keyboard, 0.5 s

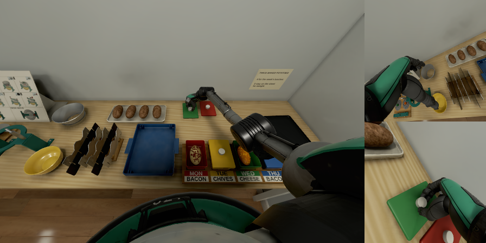R 59 582 599, 0 100 0, -52 0 85, 20, tips 15 27 124, 24 65 126, 6 61 125, -10 40 64, -21 39 58. L -483 124 271, 0 100 -1, 21 -1 -98, 96, tips 15 12 123, 21 -106 124, 4 -106 125, -13 -107 122, -28 -104 102. Base. Head -12 50. Camera 608, 0 77 63, 100 0 0

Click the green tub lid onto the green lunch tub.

R> r14 x15 thumb 0 -1 0 index 0 1 0 middle 0 1 0 ring 0 0 -5 little 0 0 -4
